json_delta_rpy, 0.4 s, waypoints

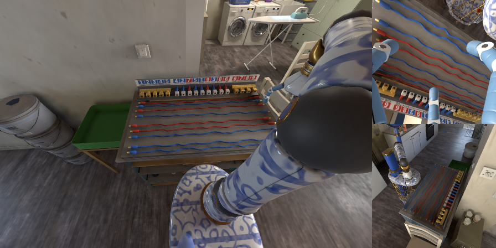R 325 -244 302, 0 0 -100, 0 100 0, 107, tips 0 -64 147, 52 30 147, -52 30 147. Base. Head -4 53. Camera 14 146 652, 60 -4 -80, -7 -100 0

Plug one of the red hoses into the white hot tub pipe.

{"arm": {"position": {"x": 95.3, "y": 73.5, "z": -20.0}, "rotation": {"roll": -3.2, "pitch": -0.6, "yaw": 17.5}, "grip": 0.55, "thumb": {"thumb_x": 0.0, "thumb_y": 12.1, "thumb_z": 0.0}, "index": {"index_x": -15.2, "index_y": -9.0, "index_z": 0.0}, "middle": {"middle_x": 15.3, "middle_y": -9.0, "middle_z": 0.0}}, "base": {"forward": 0.5, "left": -0.5, "turn_left": 0.1}, "head": {"pan": 0.0, "tilt": -0.3}}
